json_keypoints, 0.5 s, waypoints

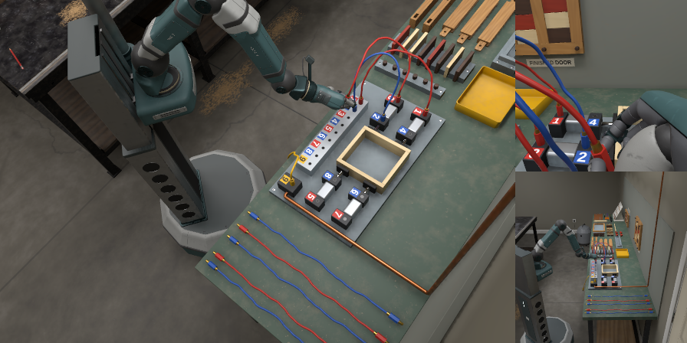R 625 -199 962, 66 26 -70, 43 -90 8, 1, tips 18 35 106, 18 57 108, 7 45 63. Base. Camera 326 -1014 2100, -3 50 -87, 96 -22 -16
{"arm": {"points": [545.6, -229.9, 1046.3, 620.7, -189.2, 961.4, 630.0, -208.4, 963.0], "thumb": [18.1, 34.5, 105.8], "index": [18.4, 57.0, 107.9], "middle": [6.6, 44.9, 62.8]}, "base": [0.0, 0.0, 0.000]}

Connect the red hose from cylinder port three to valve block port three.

{"arm": {"points": [541.8, -240.9, 990.7, 625.1, -199.3, 914.2, 632.5, -218.5, 914.7], "thumb": [20.3, 53.9, 93.2], "index": [23.8, 36.0, 92.0], "middle": [6.6, 45.1, 63.5]}}
